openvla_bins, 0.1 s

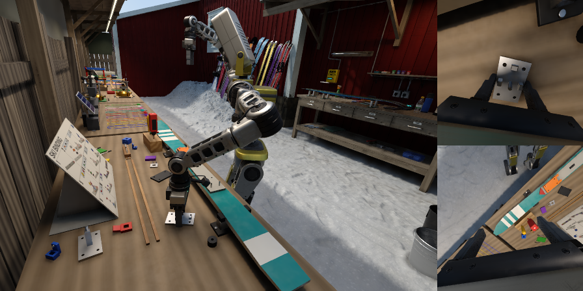R -167 -487 1237, -6 93 36, -4 36 -93, 110. L -133 249 734, -6 93 36, 0 36 -93, 57. Base. Camera 515, 6 -93 -36

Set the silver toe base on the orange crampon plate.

128 128 128 128 128 128 255 128 123 129 128 135 131 109 128 128 128
